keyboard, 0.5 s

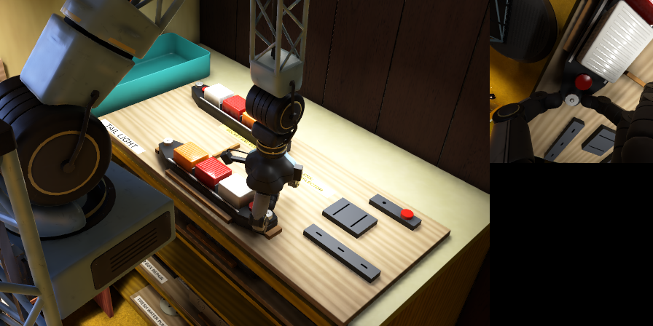R 78 771 851, 1 100 3, 33 -3 94, 29, tips 0 -27 158, 30 125 157, 0 26 160, -30 119 162. Base. Camera 827, 2 60 80, 100 -4 0

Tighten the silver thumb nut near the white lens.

> d1 x25 thumb 0 6 -5 index 0 -5 4 middle 0 -18 -10 ring 0 -5 5
